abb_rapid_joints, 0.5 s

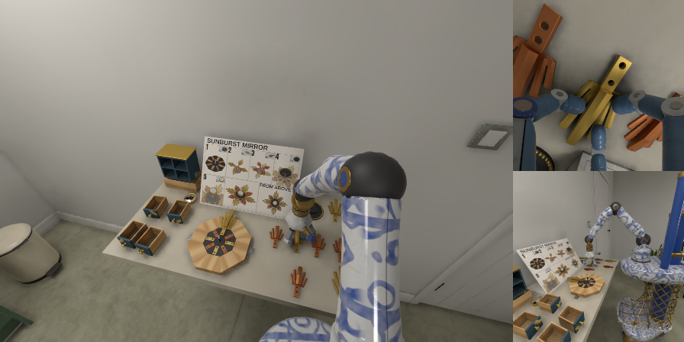R joints 6 37 12 107 -11 38 -68, 510 26 3, -1 0 -100, 17 99 0, 34, tips 0 -25 132, 22 12 133, -21 12 132. Torso joints 501. Base. Camera 26 155 717, 78 4 -63, 5 -100 0
MoveAbsJ [6.1,36.8,11.9,106.7,-11.0,38.1,-67.9], vmax, fine, tool0;
g_MoveTo 34.2;
Set_thumb [0.0,-25.4,132.4];
Set_index [21.8,12.4,132.6];
Set_middle [-21.4,12.4,132.4];
Set_torso [500.9];
Set_base [0.0,0.0,0.0];

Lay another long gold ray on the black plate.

MoveAbsJ [6.1,37.2,11.7,106.8,-11.1,37.6,-67.8], vmax, fine, tool0;
g_MoveTo 18.5;
Set_thumb [0.0,-21.5,132.4];
Set_index [13.6,6.9,132.5];
Set_middle [-13.4,7.2,132.4];
Set_base [0.1,-0.1,0.0];
